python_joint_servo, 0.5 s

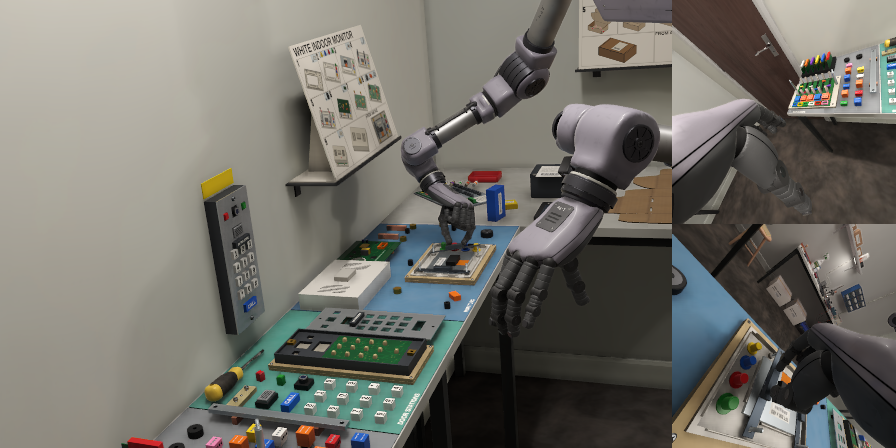R joints -7 37 67 80 -90 -159, 242 -435 52, 26 27 -93, -62 78 5, 11, tips 15 28 123, 22 63 125, 5 44 67, -12 42 59, -27 39 54. L joints 22 23 85 23 -71 -2, 592 425 283, 0 0 -100, -100 0 0, 96, tips 15 12 123, 26 -105 124, 5 -106 125, -16 -106 122, -40 -102 103. Torso joints 734. Base. Camera 1113 1197 706, -31 -90 -30, -93 36 -11
right.servo_j([-0.116, 0.643, 1.169, 1.388, -1.578, -2.770])
right.gripper.move(0.011)
right.move_thumb(0.015, 0.028, 0.123)
right.move_index(0.022, 0.063, 0.125)
right.move_middle(0.005, 0.044, 0.067)
right.move_ring(-0.012, 0.042, 0.059)
right.move_little(-0.027, 0.039, 0.054)
left.servo_j([0.386, 0.396, 1.488, 0.405, -1.234, -0.033])
left.gripper.move(0.096)
left.move_thumb(0.015, 0.012, 0.123)
left.move_index(0.026, -0.105, 0.124)
left.move_middle(0.005, -0.106, 0.125)
left.move_ring(-0.016, -0.106, 0.122)
left.move_little(-0.040, -0.102, 0.103)
torso.move(0.734)
base.move(0.000, 0.000, 0.000)

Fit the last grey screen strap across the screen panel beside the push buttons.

right.servo_j([-0.115, 0.644, 1.168, 1.389, -1.578, -2.770])
right.gripper.move(0.005)
right.move_thumb(0.015, 0.031, 0.123)
right.move_index(0.021, 0.057, 0.124)
right.move_ring(-0.012, 0.041, 0.060)
right.move_little(-0.028, 0.039, 0.054)
left.servo_j([0.387, 0.395, 1.488, 0.405, -1.235, -0.034])
